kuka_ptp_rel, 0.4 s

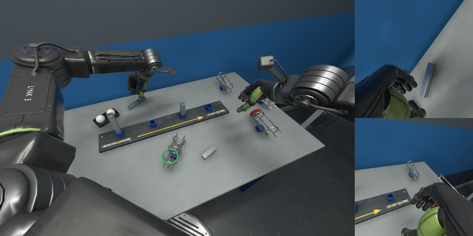R joints 95 38 -88 110 -116 61 -93, 519 -28 1051, 0 43 -90, 100 1 1, 50, tips 15 14 124, 21 80 126, 4 79 125, -12 80 121, -28 82 109. L joints 102 51 -113 88 65 -94 75, 502 420 950, -39 20 -90, -66 -74 13, 45, tips 15 -17 125, 21 -77 125, 4 -77 125, -12 -77 122, -27 -80 109. Torso joints 420. Base. Camera 95 33 1386, 60 27 -75, 40 -91 0

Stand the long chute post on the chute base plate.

R: PTP_REL {A1 -0.03, A2 0.03, A3 -0.02, A4 0.10, A5 -0.10, A6 0.00, A7 0.09}
R: GRIP(50.4)
L: PTP_REL {A1 -7.99, A2 -11.86, A3 -0.98, A4 -28.06, A5 2.55, A6 -3.65, A7 5.82}
L: GRIP(44.8)
